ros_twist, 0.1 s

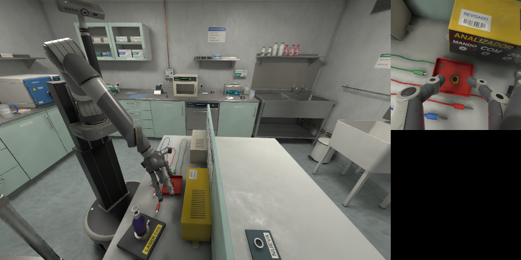R 659 -17 953, 42 22 -88, 57 -82 6, 48, tips 0 -36 176, 30 124 157, 0 35 178, -30 122 160. Base. Camera 1028 -416 1506, -42 78 -46, 88 48 1

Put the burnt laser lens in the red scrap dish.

twist: {linear: {x: -0.036, y: -0.027, z: 0.191}, angular: {x: 0.28, y: -0.21, z: 0.03}}
gripper: {position: 0.079}
thumb: {thumb_x: 0.000, thumb_y: -0.009, thumb_z: 0.000}
index: {index_x: 0.000, index_y: 0.000, index_z: 0.000}
middle: {middle_x: 0.000, middle_y: 0.000, middle_z: 0.000}
ring: {ring_x: 0.000, ring_y: 0.000, ring_z: 0.000}
cmd_vel: {linear: {x: 0.000, y: 0.000}, angular: {z: 0.00}}
